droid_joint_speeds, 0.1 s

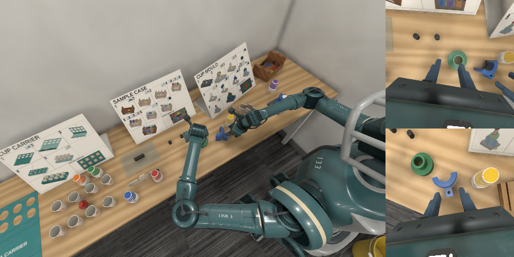R joints 77 7 -86 91 -126 76 54, 488 102 95, 41 25 -88, 53 -85 1, 45. L joints 77 61 -76 103 -108 73 31, 538 288 137, 41 -8 -91, -21 -98 0, 42. Torso joints 365. Base. Camera 132 454 936, 48 -19 -85, -50 -86 -8

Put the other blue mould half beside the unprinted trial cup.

[0.00, 0.00, 0.00, 0.00, 0.00, 0.00, 0.00, 0.59, 0.00, 0.00, 0.00, 0.00, 0.00, 0.00, 0.00, 0.62, 0.000, 0.000, 0.000, 0.00]
